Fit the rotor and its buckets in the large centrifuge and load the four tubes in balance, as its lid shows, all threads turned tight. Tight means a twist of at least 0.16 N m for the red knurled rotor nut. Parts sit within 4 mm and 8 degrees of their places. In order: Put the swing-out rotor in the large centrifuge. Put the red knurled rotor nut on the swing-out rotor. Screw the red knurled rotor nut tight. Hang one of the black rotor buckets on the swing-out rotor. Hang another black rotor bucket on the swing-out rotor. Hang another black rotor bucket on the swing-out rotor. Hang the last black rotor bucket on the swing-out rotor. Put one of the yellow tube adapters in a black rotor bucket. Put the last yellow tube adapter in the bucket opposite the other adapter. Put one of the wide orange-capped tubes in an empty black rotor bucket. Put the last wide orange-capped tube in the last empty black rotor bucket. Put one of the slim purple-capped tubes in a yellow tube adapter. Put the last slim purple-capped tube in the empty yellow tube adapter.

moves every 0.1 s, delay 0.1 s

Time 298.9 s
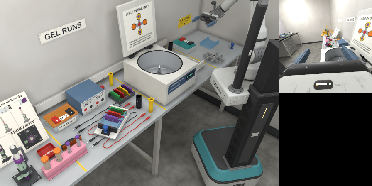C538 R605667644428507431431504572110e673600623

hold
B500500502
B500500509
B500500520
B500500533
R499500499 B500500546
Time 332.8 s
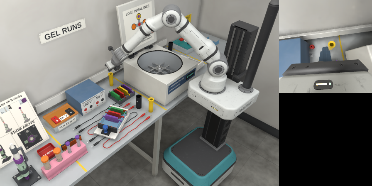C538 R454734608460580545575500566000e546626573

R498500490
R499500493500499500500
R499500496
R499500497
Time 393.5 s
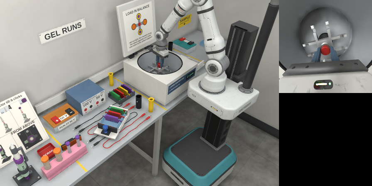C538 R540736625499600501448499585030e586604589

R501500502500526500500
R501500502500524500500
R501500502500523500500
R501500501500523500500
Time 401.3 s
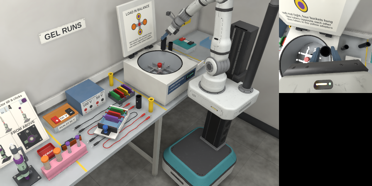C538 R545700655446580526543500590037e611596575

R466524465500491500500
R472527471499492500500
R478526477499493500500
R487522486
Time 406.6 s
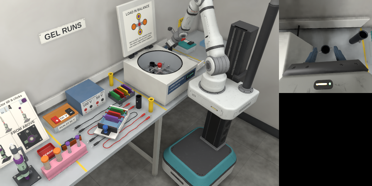C538 R557743697454580539566500575056e599619625

hold
hold
R499503501
R498507502
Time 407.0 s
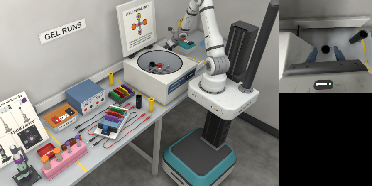C538 R557743697455580540566500575056e599619625

R496513502
R494516503500500499500
R495514503
R497509502500500500479
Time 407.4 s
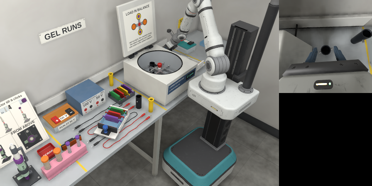C538 R555748698455580540566500575056e597622629

R499505501
hold
hold
hold
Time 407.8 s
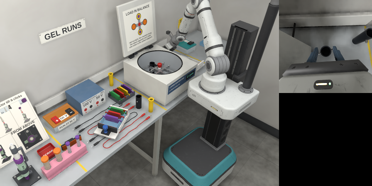C538 R555751698455580540566500575045e596624631

hold
R500500500500500500497
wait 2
R500493500
R500483500500499500500
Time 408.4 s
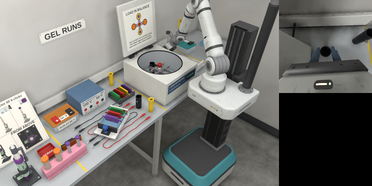C538 R555751698455580540566500575037e596624631

R500468498501498500500
R501456497501495500500
R501448493500491500500
R501445490500487500500
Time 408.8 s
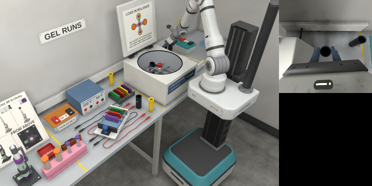C538 R555736697453580538562499579037e599617623

R501445486500484500500
R500446481500482500500
R498448475499481500500
R495452469499481501500
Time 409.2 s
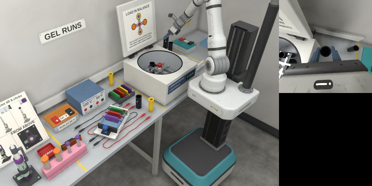C538 R555713690446580526542499591037e605607609

R491459462500481501500
R486466455500481500500
R481476450500481500500
R478485447499481501500
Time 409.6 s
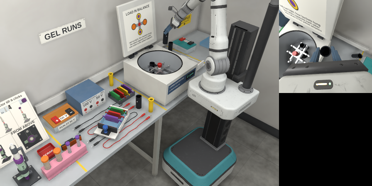C538 R551696673441580510515499599037e609600594

R476493445499481501500
R476499445500481501500
R476505444500481500500
R477509445499481500500
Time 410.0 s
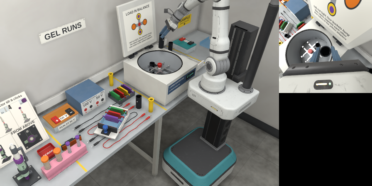C538 R541694650440580494488499599037e609597584

R477513446499482501500
R478516447499482501500
R480521449500482500500
R483526452500483500500
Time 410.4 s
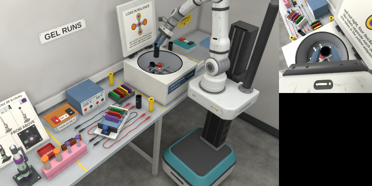C538 R532700627444580478462500593037e607597580

R487530460499488501500
R490531470499492501500
R494526483
R498519493
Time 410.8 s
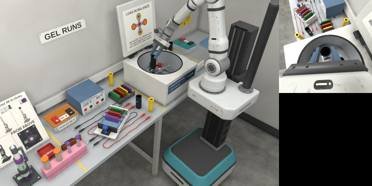C538 R526713612448580469448500585037e601598583

R500509498
hold
R500500500
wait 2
R501502500
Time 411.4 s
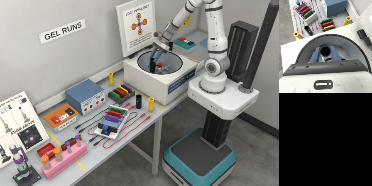C538 R526716611448580469448500585037e598599585

R502505500500499500500
R502508500
R501512500500500499500
R500518500
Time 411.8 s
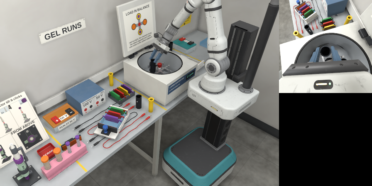C538 R527719611449580468447500585037e596600587

R500523500
R500528501
R500531501500501500500
R500528500500502500500
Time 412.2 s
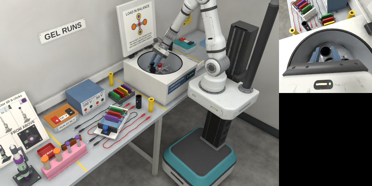C538 R526728611449580468448500585037e591603593

R500522500
R500515500
R500510500
R500505500
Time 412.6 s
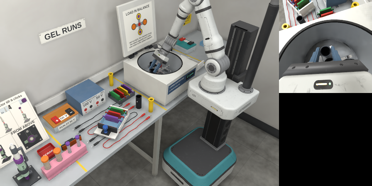C538 R526739611448580469449500586037e584608600

hold
hold
hold
hold
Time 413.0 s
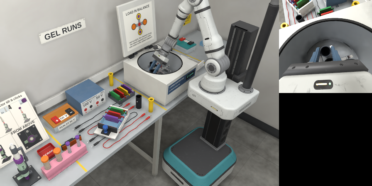C538 R526739611448580469449500586037e584609601

hold
R500501500500501499513
R500500500
hold
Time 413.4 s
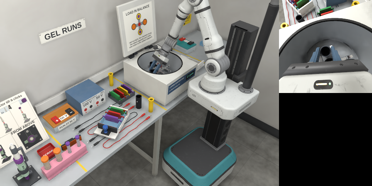C538 R526739611448580469449500586037e584608600

R500499500500500500500
R500498500
R500497500
R500492500
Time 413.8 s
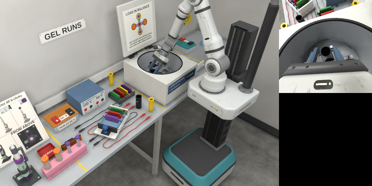C538 R526739611448580469449500586050e584608600

R501486502500500500506
R504477512500501500500
R509471524500502500500
R514473537500504500500
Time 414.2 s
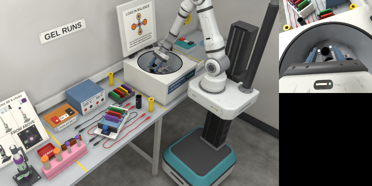C538 R527733613448580470450500587056e588605597

R517479545500507499500
R519484549501509498500
R521487551501510499500
R522490551501510499500
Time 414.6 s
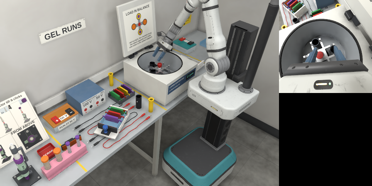C538 R534723632447581475458500591056e597603597

R522493552501510498500
R521495552501511498500
R521497551500511499500
R522499552500510499500
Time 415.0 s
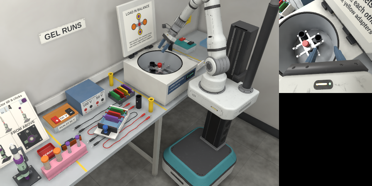C538 R544720654445582484473500596056e601605604

R522502553501510498500
R521504552501511498500
R520505551501511499500
R520507552501511499500
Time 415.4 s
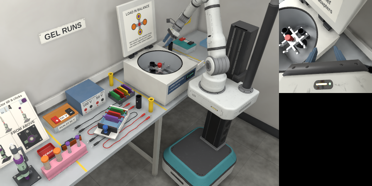C538 R555720679445583494490501599056e605611617

R520509553500511498500
R519511552500510498500
R518513552501510498500
R518515552501511498500
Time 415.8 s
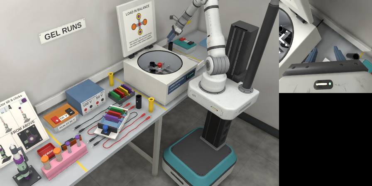C538 R563724699446584501503501600056e607617626

R517517551500511499500
R516520550500510499500
R515523548501509499500
R512525541501507499500
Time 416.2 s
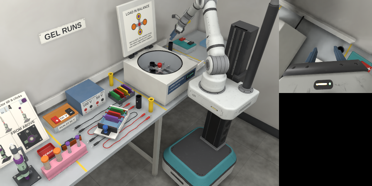C538 R571732724449586510520501598056e610633642

R507525532500504499500
R502521521
R499516511501501500500
R499508503
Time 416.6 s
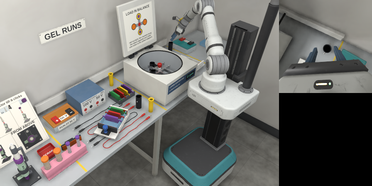C538 R574741735450586512525501597056e610643649

hold
hold
hold
hold
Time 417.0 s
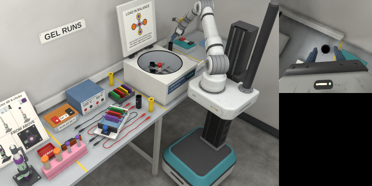C538 R574743736450586513526500597056e610644650

R499503500500499500500
R498508500500498500500
R497513500500497500500
R496516501500496500500
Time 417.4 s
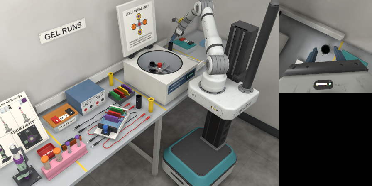C538 R574745736450586512524500597056e610646650

R496514501500497500500
R497510500500498500479
R498505500
R499502500
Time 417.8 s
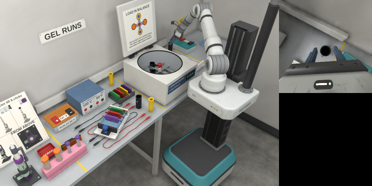C538 R572751736450586510520500598056e609650653

R500501500
hold
hold
hold
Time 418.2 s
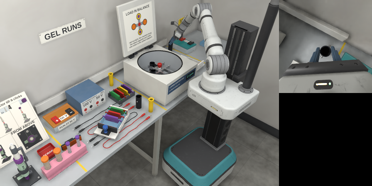C538 R572751736450586510520500598037e609651653

R500500500500500500496
hold
hold
hold
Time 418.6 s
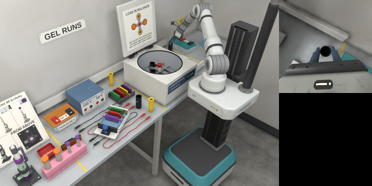C538 R572751736450586510520500598037e609651653

hold
hold
hold
R500494499
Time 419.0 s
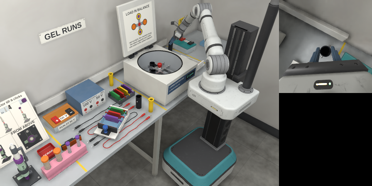C538 R572751736450586510520500598037e609651653

R500485498
R498470493
R497460485
R495456475500499500500
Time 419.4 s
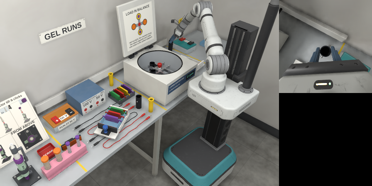C538 R572745735450586510520500598037e609646651

R493458467500498500500
R491460461500498500500
R491463458500498500500
R492465457500498500500
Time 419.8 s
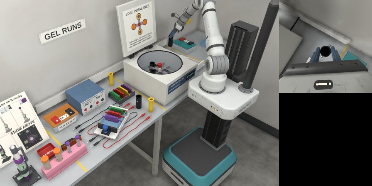C538 R569727722450586510518500598037e609628638

R491467456499498500500
R491469454499498500500
R491471452499498500500
R490474451500498500500
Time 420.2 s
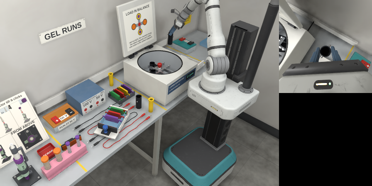C538 R565713703449586508516500599037e608613621

R489476451500498500500
R489478450499498500500
R489481449499498500500
R488485448500497500500
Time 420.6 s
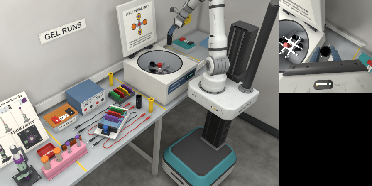C538 R560702679449586507513500599037e609601597

R488490447
R488497446500498500500
R488506447499498500500
R489516450499498500500
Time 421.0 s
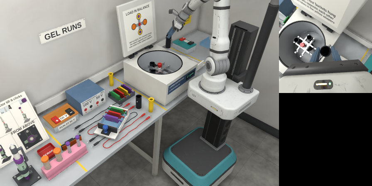C538 R555699659449586506510499599037e611597583

R491525455
R493530465500499500500
R496532476
R498526487
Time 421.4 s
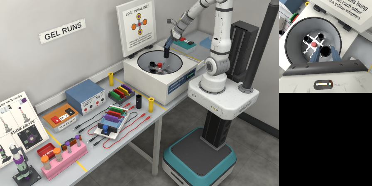C538 R551708640449586505508499600037e612596576

R499518494
R500509498500499500500
hold
hold
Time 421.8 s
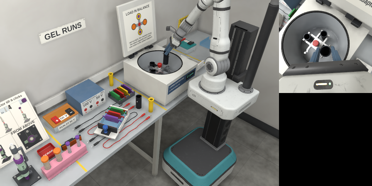C538 R550717636449586504508500600037e609597580

hold
hold
R500501500
R499504500
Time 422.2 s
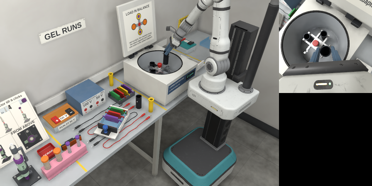C538 R550717637449586504507500600037e609597580

R499508500
R500512500499499501500
R501518500
R501524500500500500500
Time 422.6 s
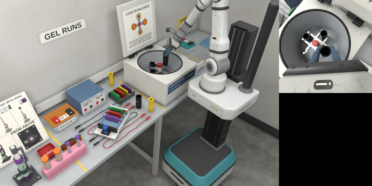C538 R550721637448585503506500600037e606598586

R500528499
R500530499
R501526500
R501520500
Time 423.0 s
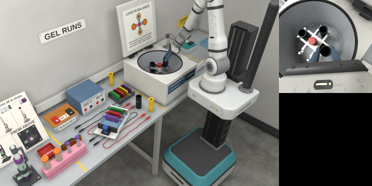C538 R550732637448585503507500600037e602601594

R501513499
R500509499
hold
hold
